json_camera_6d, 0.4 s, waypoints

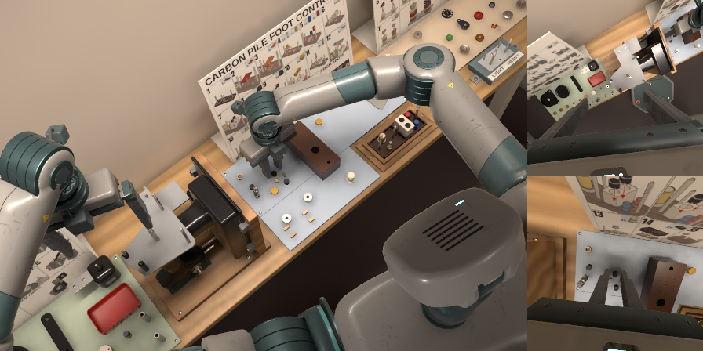R 22 -18 1381, 9 44 89, 77 -60 22, 25. L -263 99 938, 9 44 90, 94 -34 7, 128. Base. Camera 1260, -9 -44 -90
{"right": {"position": [0.022, -0.018, 1.381], "rotation": [-0.631, -0.671, 0.389, 0.771, -0.598, 0.219], "gripper": 0.025}, "left": {"position": [-0.263, 0.099, 0.938], "rotation": [-0.331, -0.834, 0.440, 0.939, -0.336, 0.071], "gripper": 0.128}, "base": [0.000, 0.000, 0.000]}

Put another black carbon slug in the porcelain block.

{"right": {"position": [0.022, -0.013, 1.392], "rotation": [-0.632, -0.671, 0.388, 0.771, -0.598, 0.220], "gripper": 0.025}, "left": {"position": [-0.263, 0.099, 0.938], "rotation": [-0.332, -0.835, 0.440, 0.939, -0.335, 0.072], "gripper": 0.128}, "base": [0.000, 0.000, 0.000]}
